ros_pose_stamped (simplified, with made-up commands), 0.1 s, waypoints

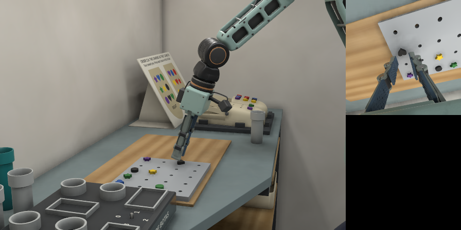R 548 168 60, 31 0 -95, 2 100 0, 30. Base. Camera 258 1241 401, 27 -94 -21, -96 -28 0
pose: {position: {x: 0.5482, y: 0.1684, z: 0.0596}, orientation: {x: 0.008, y: 0.987, z: -0.001, w: 0.159}}
gripper: {position: 0.0302}
base: {forward: 0.0000, left: 0.0000, turn_left: 0.000}

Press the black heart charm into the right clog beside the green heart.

pose: {position: {x: 0.5486, y: 0.1677, z: 0.0602}, orientation: {x: 0.008, y: 0.987, z: 0.001, w: 0.161}}
base: {forward: -0.0006, left: -0.0002, turn_left: 0.000}
